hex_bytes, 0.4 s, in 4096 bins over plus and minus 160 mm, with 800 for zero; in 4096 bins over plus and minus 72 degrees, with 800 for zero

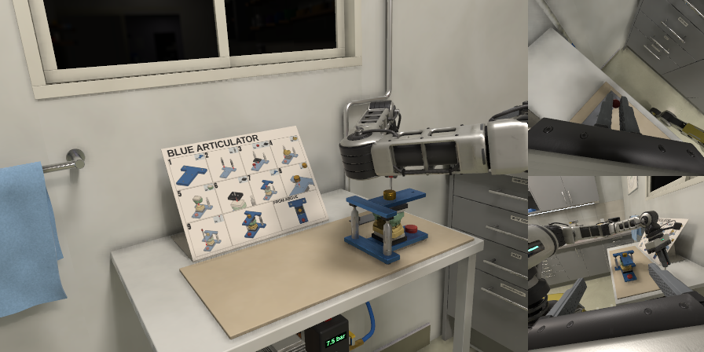R 633 205 1031, -91 15 -38, -39 -6 92, 110. L 339 346 1138, 24 89 38, 85 0 -53, 13. Base. Camera 474, -2 28 96, 100 8 0

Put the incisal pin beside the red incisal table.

8008008008008008000008E17FC63C800800800FFF800800800
